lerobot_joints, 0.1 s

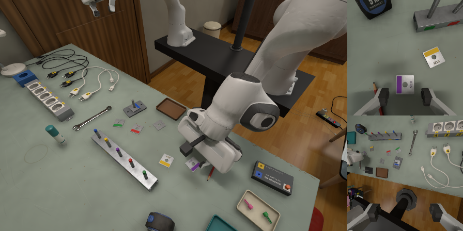R joints 84 -10 -68 124 12 40 -184, 620 -182 330, 25 37 -90, 24 -92 -31, 80. L joints -12 35 4 120 -50 -6 -143, 700 362 48, 50 -4 -87, -9 -100 0, 52. Camera 919 492 539, -45 -47 -76, -71 70 -1
{"right_j1.pos": 84.4, "right_j2.pos": -10.2, "right_j3.pos": -67.9, "right_j4.pos": 124.1, "right_j5.pos": 11.8, "right_j6.pos": 40.0, "right_j7.pos": -184.2, "right_grip.pos": 100, "left_j1.pos": -11.9, "left_j2.pos": 35.1, "left_j3.pos": 3.9, "left_j4.pos": 119.9, "left_j5.pos": -50.5, "left_j6.pos": -6.3, "left_j7.pos": -142.7, "left_grip.pos": 65}

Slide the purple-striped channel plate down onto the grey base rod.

{"right_j1.pos": 84.3, "right_j2.pos": -10.3, "right_j3.pos": -67.8, "right_j4.pos": 124.2, "right_j5.pos": 11.6, "right_j6.pos": 40.0, "right_j7.pos": -184.2, "right_grip.pos": 100, "left_j1.pos": -11.6, "left_j2.pos": 35.2, "left_j3.pos": 3.6, "left_j4.pos": 119.8, "left_j5.pos": -50.5, "left_j6.pos": -6.4, "left_j7.pos": -142.6, "left_grip.pos": 65}
